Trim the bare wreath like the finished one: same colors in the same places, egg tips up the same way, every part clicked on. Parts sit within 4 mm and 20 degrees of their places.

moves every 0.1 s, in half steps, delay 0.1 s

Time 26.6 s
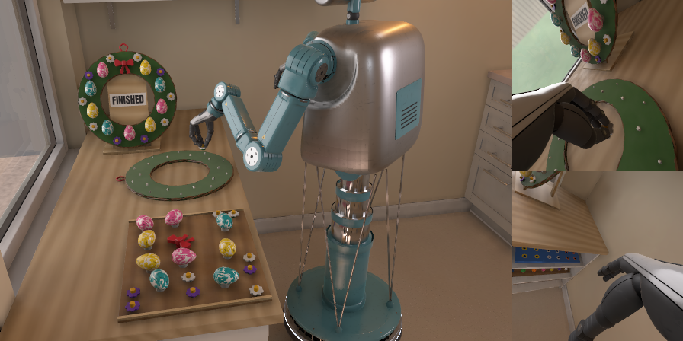C527 R531632698500600500423500564096t515488623i521606624m504606625e596639682 L449659625500600499595500470003t515464624i524447626m507445625e499642561

L497530577503516500500e469478529
L499536543e485490509
L499536517
L500524503
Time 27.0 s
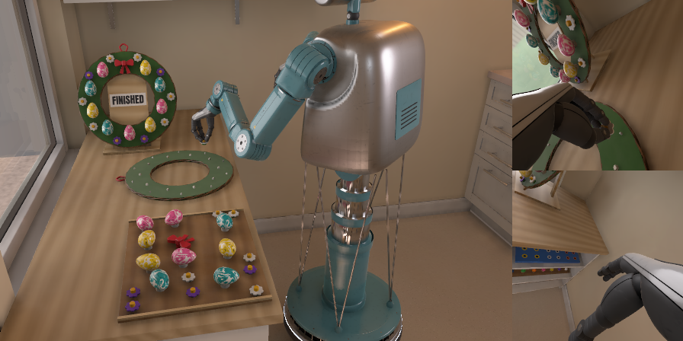C527 R531632698500600500423500564096t515488623i521606624m504606625e596639682 L448664640500600499592500461003t515464624i524447626m507445625e495639565

Lt499494499
hold
hold
hold
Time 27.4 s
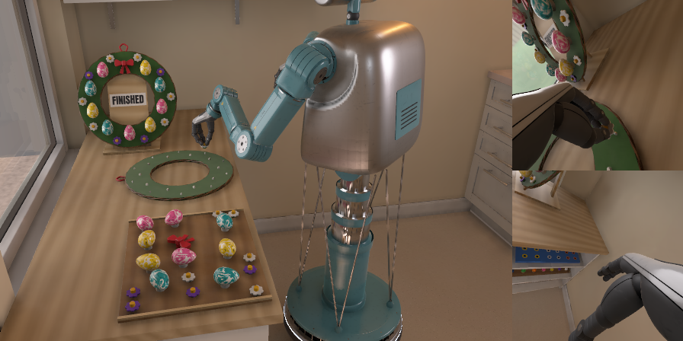C527 R531632698500600500423500564096t515488623i521606624m504606625e596639682 L449667640500600500592500461003t514464624i524447625m507445625e496640564

L500510500500506500500
L499520502500512500500
L497524500500512500500
L499522502
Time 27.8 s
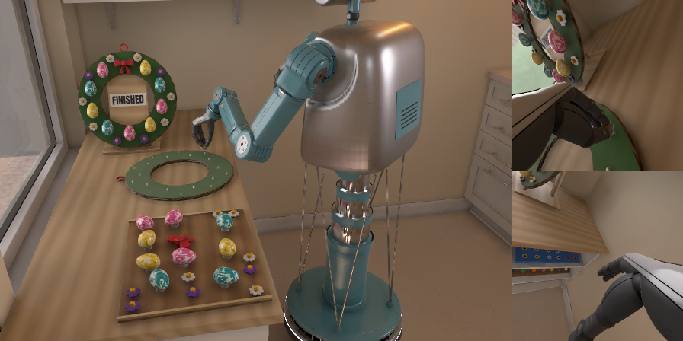C527 R531632698500600500423500564096t515488623i521606624m504606625e596639682 L448669640500600500590500456003t514464625i524447625m507445625e496640563

L500518500500502500500
L502514501
L500514500t501493497
L500516500
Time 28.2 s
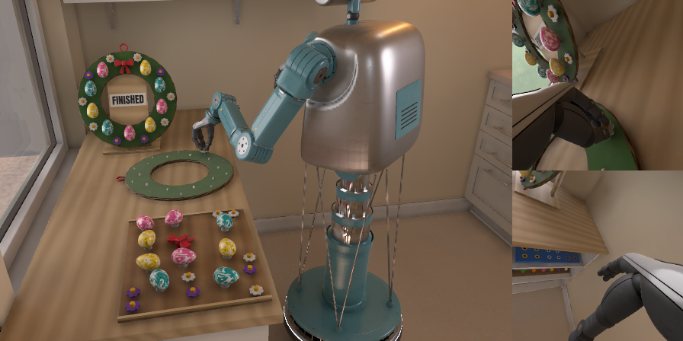C527 R531632698500600500423500564096t515488623i521606624m504606625e596639682 L448673640500600500589500455003t514464625i524448625m507445625e497640562

L500516500
L501520498
L500520497
L500518497
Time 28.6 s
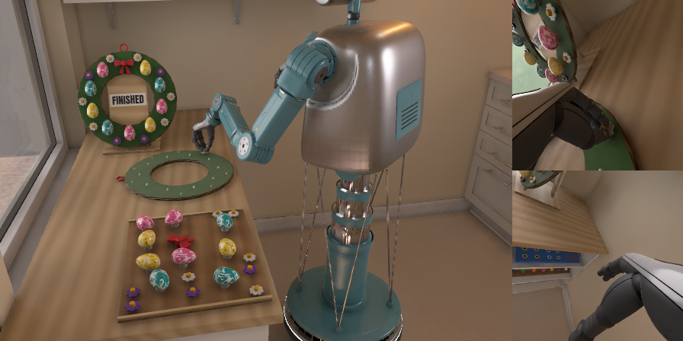C527 R531632698500600500423500564096t515488623i521606624m504606625e596639682 L448673640499600501589501455003t514464624i523448625m507445625e497640562

L500510497
L503504497
L501500498
L501498498
